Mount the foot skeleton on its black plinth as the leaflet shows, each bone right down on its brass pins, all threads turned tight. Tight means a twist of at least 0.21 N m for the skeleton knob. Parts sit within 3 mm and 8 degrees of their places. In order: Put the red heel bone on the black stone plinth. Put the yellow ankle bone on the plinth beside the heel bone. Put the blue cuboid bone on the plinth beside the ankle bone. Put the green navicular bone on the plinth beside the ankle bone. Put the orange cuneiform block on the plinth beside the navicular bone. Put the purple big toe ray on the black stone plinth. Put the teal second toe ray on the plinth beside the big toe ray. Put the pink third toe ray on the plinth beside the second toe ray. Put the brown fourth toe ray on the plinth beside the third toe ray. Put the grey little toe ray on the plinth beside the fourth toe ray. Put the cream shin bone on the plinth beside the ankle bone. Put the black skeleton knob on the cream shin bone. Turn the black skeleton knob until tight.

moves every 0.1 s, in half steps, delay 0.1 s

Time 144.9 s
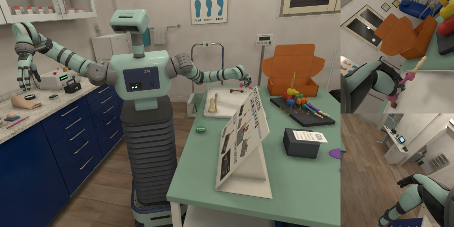C526 R363549443500600500510500401081t513490603i518589604m503590605e333522532 L626620587517593533432535436006t513470604i517452605m503452605e544604605

L568486419498528500500
L567488421500528500500t500490497m500504498
L565490421500526500500
L568490419498526500500e556468464
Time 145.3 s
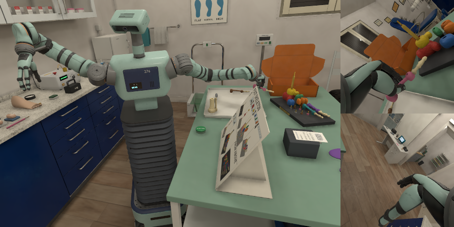C526 R363548443500600500510500401081t513490603i518589604m503590605e333522532 L643617567523593529419535452006t513471604i517453605m503452605e562598596

L568492419498528498500e554462463
L567494421498528498500e549470458
L567496421498526500500e546474451
L567500421498526500500e543472448
